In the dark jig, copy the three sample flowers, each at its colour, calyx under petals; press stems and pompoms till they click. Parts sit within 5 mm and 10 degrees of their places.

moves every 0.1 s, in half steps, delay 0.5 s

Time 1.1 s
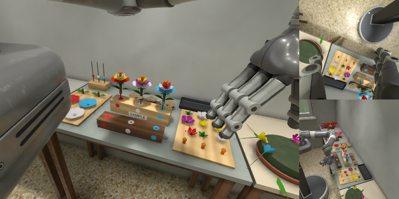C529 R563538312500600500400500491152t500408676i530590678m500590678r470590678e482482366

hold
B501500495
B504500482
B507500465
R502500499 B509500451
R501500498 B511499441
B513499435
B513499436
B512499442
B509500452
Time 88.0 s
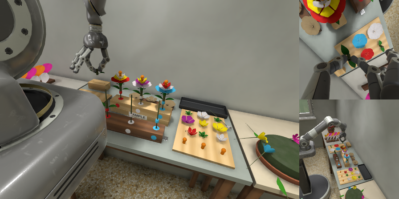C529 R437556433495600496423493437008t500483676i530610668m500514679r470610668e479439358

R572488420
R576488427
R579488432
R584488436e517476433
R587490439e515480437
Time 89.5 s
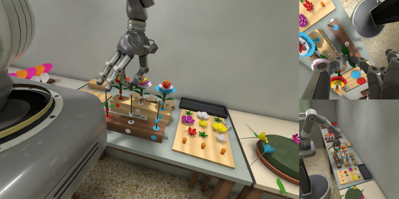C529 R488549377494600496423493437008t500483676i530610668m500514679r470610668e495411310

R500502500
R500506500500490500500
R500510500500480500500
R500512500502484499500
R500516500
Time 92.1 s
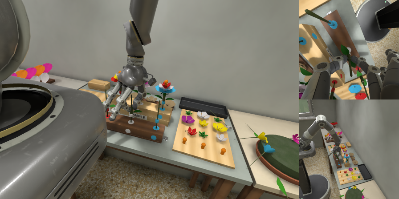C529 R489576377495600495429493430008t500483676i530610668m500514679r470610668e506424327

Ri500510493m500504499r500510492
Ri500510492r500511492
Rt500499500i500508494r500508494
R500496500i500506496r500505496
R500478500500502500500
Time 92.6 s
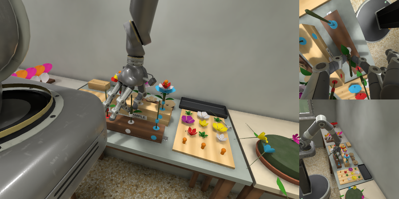C529 R489576377495600495429493430015t500480677i530610668m500518679r470610668e506424327

R500458500500508500500i500501499r500501499
R500438500500516500500
R500422500500524500500i500502498r500502498
R499416498498530501500
R494416499498532501500
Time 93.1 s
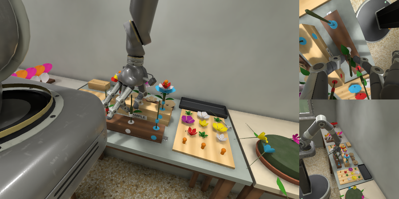C529 R489575377495600495429493430023t500476676i530624658m500522678r470624658e506424327

R480420506500534500500r500503497
R461430510500538500500
R435456515498540501500
R415486521498542501500
R406514522498546501500
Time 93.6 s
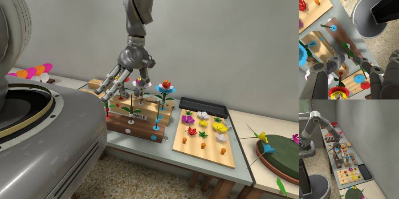C529 R488557377495600496418493443023t500476676i530622659m500522678r470623659e498414315

R405532521501548502500
R407540520501550502500
R408540521501550502500
R408540524500550500500
R405540521500550500500
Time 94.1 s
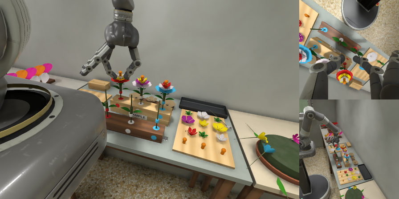C529 R475543380494600498403494478023t500476676i530622659m500522678r470623659e484406309

R407540520503550501500
R408540521503550501500
R408540521501548502500
R407540520501548502500
R407540520503546501500
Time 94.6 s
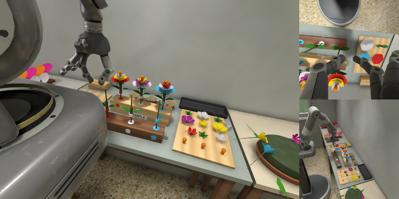C529 R448553386494600501404494526023t500476676i530622659m500522678r470623659e477410324

R407540520503544501500
R406540522501542502500
R408540521500540500500
R419542519502536499500
R431544516503532501500
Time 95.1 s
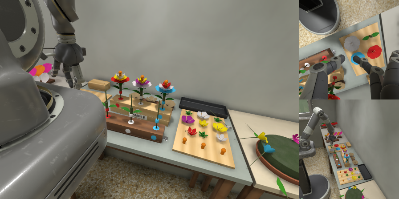C529 R422564392495600504427494568023t500476676i530622659m500522678r470622659e460417339

R458542509501522502500
R485536503501512502500
R498522501
R500508500
hold
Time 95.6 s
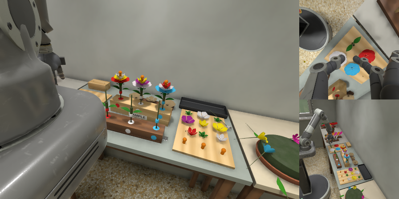C529 R397576398498600505459494591023t500476676i530622659m500522678r470623659e437428349

hold
hold
R501514502500502500500
R501530504
R499538506
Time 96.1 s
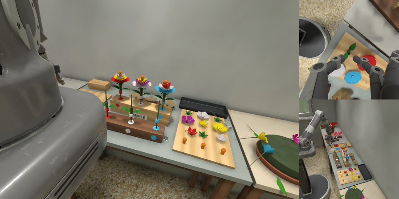C529 R391584399498600506470493595023t500476676i530622659m500522678r470623659e430434352

R501538504
R501534502
R502526499
R500514500
R500506500
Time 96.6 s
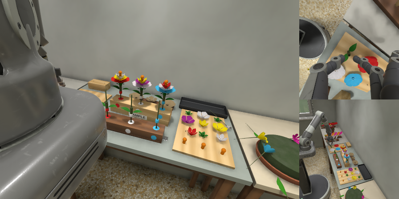C529 R391589400498600506470494595023t500476676i530622659m500522678r470623659e428436354

R500502500
hold
hold
Rt500504500m500496500r500502498
Rt500505500m500495500
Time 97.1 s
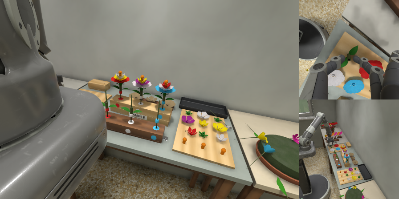C529 R391596400498600506470494595023t500476676i530622659m500522678r470623659e426442357

Rt500505500m500495500
Rt500505500m500495500
Rt500505500m500495500
Rt500505500m500495500
Rt500501500m500498500
Rt500502499i500500499m500495498r500501499
Ri500498502r500499501
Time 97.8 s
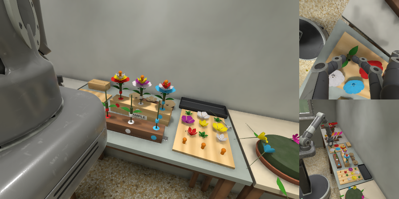C529 R391596400498600506470493595015t500480676i530622659m500518678r470622660e426442357

Rt500504498i500497502m500493497r500498502
R500496500500502500500i500498501m500494498r500498502
R500478500500504500500
R500458500500508500500t500504499i500502499r500498502
R502448499500514500500
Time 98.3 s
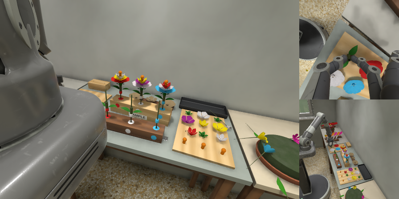C529 R391596400498600506470493595009t500483676i530622660m500515679r470621660e426442357

R503442498500522500500e514462474
R506438498500528500500
R512436497500532500500i500499500
R524434493499536498500
R535434491499538498500i500497502r500499500
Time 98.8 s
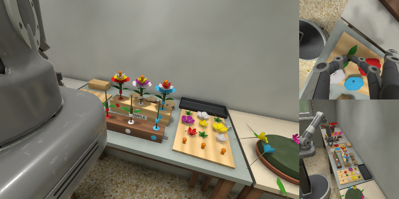C529 R391591400498600507473493596008t500483676i530613667m500514678r470617663e427439355

R553440489500544500500i500495503
R568446486500550500500r500498501
R581458481498554501500r500495503
R589470478497556499500
R591478477499558498500
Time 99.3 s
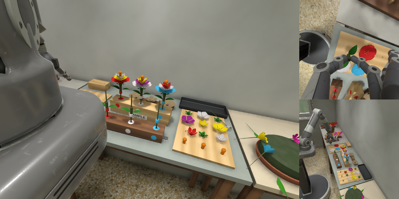C529 R394574399500600507501493600008t500483676i530615665m500514678r470617664e430427345

R589480478499558498500
R587482479499558498500
R586482480500558500500
R586482480500558500500
R587482479499558498500
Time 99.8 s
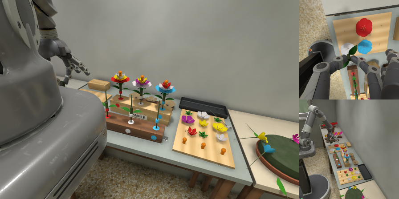C529 R414560394503600506549493587008t500483676i530610668m500514678r470612667e438415333

R585484479499558498500
R583482480499558498500
R586482480499558498500
R586482480499558498500
R587482479499558498500
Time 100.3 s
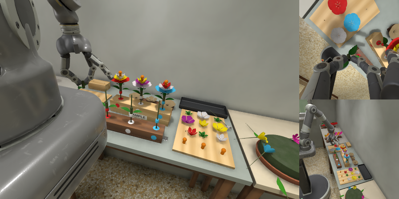C529 R438555388505600504588494547008t500483676i530610668m500514678r470611667e445409324

R587482479500558500500
R591482477500558500500
R594482478499558498500
R595480479499558498500
R596480478499556498500
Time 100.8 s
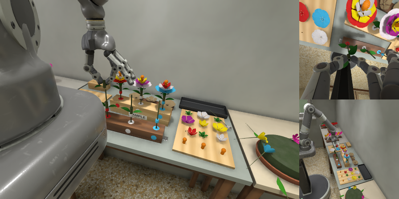C529 R463550382507600500599493491008t500483676i530610668m500514678r470611667e451406318

R602478476499556498500
R602484476499556498500
R591508477500552500500
R574532481500544500500
R545540491499530498500
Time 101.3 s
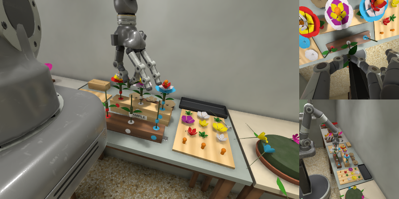C529 R488544376505600496578494438008t500483676i530610668m500514678r470611667e457405316

R518538498499518498500
R502526499501510497500
R499512498
hold
hold
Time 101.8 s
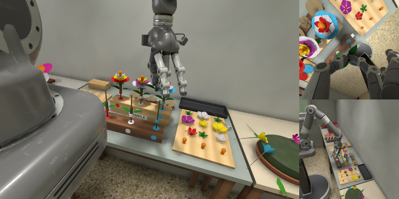C529 R514545370502600494538494408008t500483676i530610668m500514678r470611667e463408322

hold
R501504502500508500500
R503508501500516500500
R503512501500512500500
R502516499
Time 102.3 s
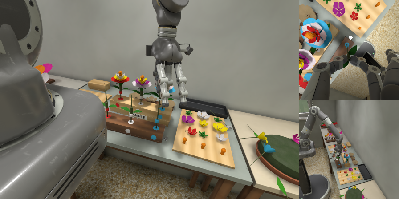C529 R516551369502600493529493405008t500483676i530610668m500514678r470611667e464410328

R500518500
R500520500
R500530500
R500540500
R500546500
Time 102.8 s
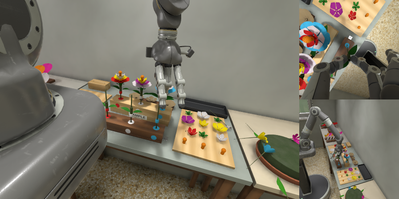C529 R517553370502600493521493403008t500483676i530610668m500514678r470611667e464411330

R500548500
R502548499
R500546500
R500540500
R500532500
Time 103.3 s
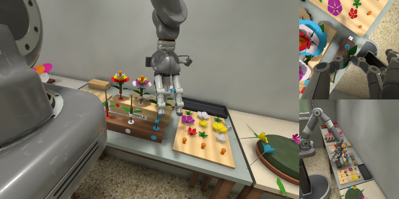C529 R517561370502600493521493403008t500483676i530610668m500514678r470611667e466415336

R500518500
hold
hold
hold
Rt500502499m500497499
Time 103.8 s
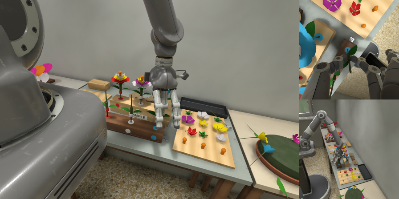C529 R517574370502600493522493403008t500483676i530610668m500514678r470611667e470422344

Rt500499500m500499500
Rt500498500m500502500
Rt500497500m500503500
Rt500496500m500504500
Rt500494500i500504497m500506500r500504498
Rt500496500i500509494r500509494
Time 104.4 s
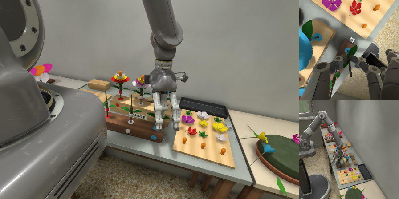C529 R517575370502600493521493403008t500483676i530610668m500514679r470611667e471423346

Ri500510493r500510493
Ri500509494r500508493
Ri500506495r500505495
R502490499r500503497
R502472499i500502498
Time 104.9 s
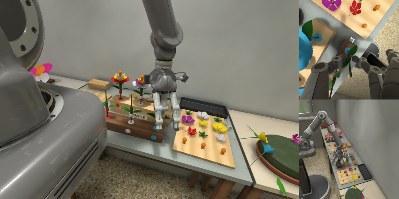C529 R517575370502600493521493403019t500478676i530612666m500520679r470614666e471423345

R500452500r500505496e488474467
R498436501i500501499r500505496
R500430500
R500430500r500501499
R500438500r500501499
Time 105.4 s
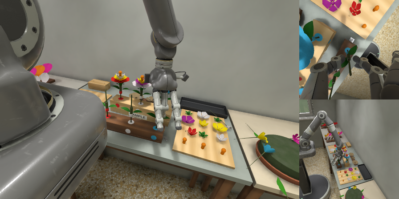C529 R517574370502600493521493403022t500476676i530623658m500522679r470620661e471422345

R500456500r500502498
R500474500
R499488503
R501494502
hold
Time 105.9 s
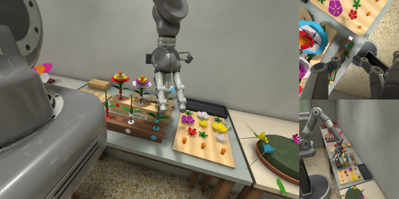C529 R517556370502600494522494403022t500476676i530624657m500522679r470623658e465413333

hold
hold
Rt500496501m500503500
Rt500480506m500519505
Rt500460507m500544505
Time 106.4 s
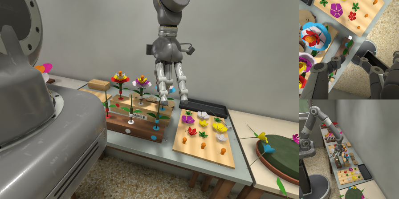C529 R517550370502600493521493403022t500476676i530624657m500522679r470623659e464411328

Rt500444501m500557500
Rt500450495m500549494
hold
Rt500481494
Rt500490497
Rt500494498
R505492497t500507499m500492500r500502498
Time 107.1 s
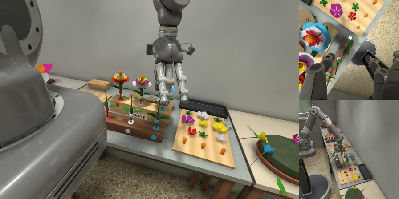C529 R517550370502600493521493403114t500433683i530624657m500571683r470623659e464411328

R513478494t500512500m500488500
R533480488501498502500m500488500
R559500477501496502500t500509499m500489500
R581518474503494501500t500508499m500489500
R591526474503492501500t500507500m500489500
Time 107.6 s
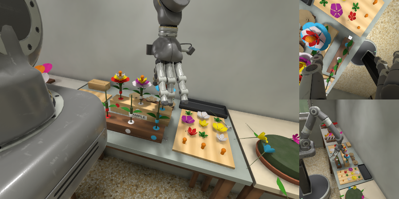C529 R517550370502600493522493403152t500407676i530624657m500589678r470623659e464411328

R593528480503492501500t500507500m500489500
R593528495502492499500t500507500m500489500
R593528512502492499500t500508500m500489500
R590528526503492501500t500508500m500489500
R585536532504492499500t500509500m500488500
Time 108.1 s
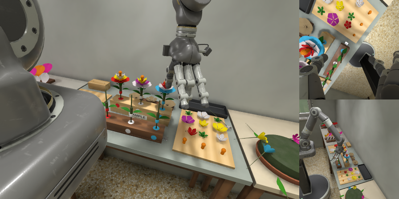C529 R532550365501600495525495403123t500424676i530624657m500570678r470622659e470411329

R576550533504492499500t500509500m500488495
R558568528504492499500t500509499m500488489
R537584519504492499500t500509499m500487483
R518590509503492498500t500509500m500489487e548552518
R505586504503494498500t500510499m500490493
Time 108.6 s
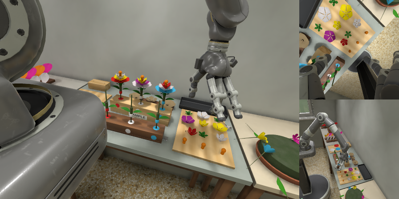C529 R558558367500600497533497406096t500434676i530624657m500553678r470622659e487422338

R498572501503496498500t500512492m500490498
R496552501502498499500t500512488m500494499
R498530501t500512484m500495500
R498514501t500511488
Rt500509493m500498500
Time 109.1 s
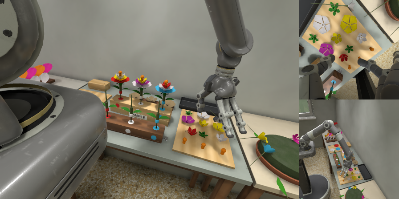C529 R570580372500600499541499409063t500446676i530624657m500533661r470622659e504439346

Rt500507498
Rt500505500
R500500500t500505501
Rt500504500i500499501m500498499r500502498
R499508498t500503500i500501500m500500499
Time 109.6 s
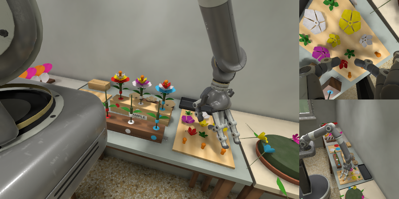C529 R569590372500600500542500409035t500466659i530624657m500524660r470622659e509446349

R498522494t500501500i500499501m500498499
R500534493500502500500t500501500i500500499m500501500r500504496
R501538497
R499536498i500503497
R499530498i500503497
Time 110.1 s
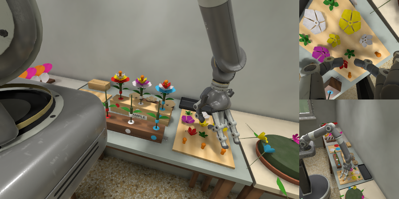C529 R569590372500600500542500409027t500473658i530624657m500523660r470622660e509446349

R500520500i500503497r500503497
R500510500
R500504500i500503497
Ri500506495
Rr500503497
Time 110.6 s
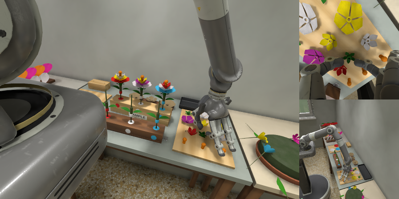C529 R569599371500600500541500409026t500474658i530620661m500523660r470622660e512451350

Ri500505496
Ri500503497
Rr500503497
hold
Rt500505500m500496500r500505495
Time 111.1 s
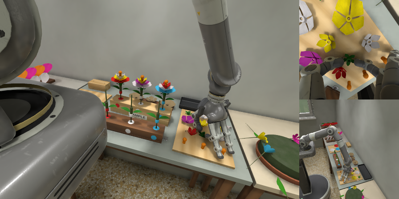C529 R569602371500600500541500409026t500474658i530620661m500523660r470621661e513454351

hold
Rm500496500
Rt500503500m500496500
Rt500503500m500496500
Rt500503500m500496501
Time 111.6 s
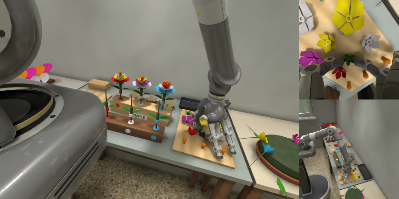C529 R569602371500600500541500409026t500474658i530625657m500523660r470619662e513453351

Rt500504500m500496501
Rt500504500m500495500
Rt500504500m500495500
Rt500500499i500499501m500498499r500505495
Ri500495504m500497498r500503497
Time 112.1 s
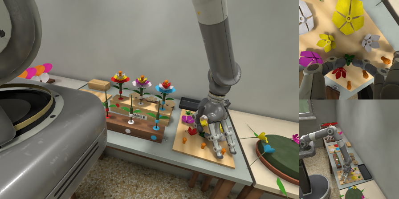C529 R569602371500600500541500409014t500480658i530625657m500517660r470619662e513453351

Ri500493506r500501499
Rt500502499i500492506m500497498r500501499
Ri500494505m500497499r500501499
R498488501
R500468500500498500500i500497502
R500452500500496500500
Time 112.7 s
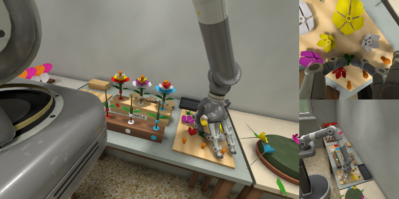C529 R569602371500600500541500409009t500482658i530623658m500514661r470619662e513453351

R498444501500492500500
R496440501500488500500
R492436498500488500500
R486434500500486500500
R473432504498484501500
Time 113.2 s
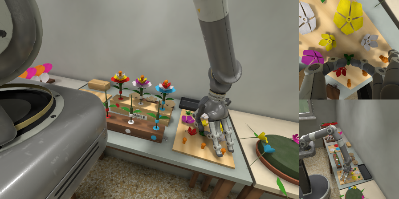C529 R569598371500600500542500409008t500482658i530615665m500513660r470615665e512451350

R459434504498480501500
R445438504498478501500
R428444505498476501500
R412452506498474501500
R404460507500472500500e446450464
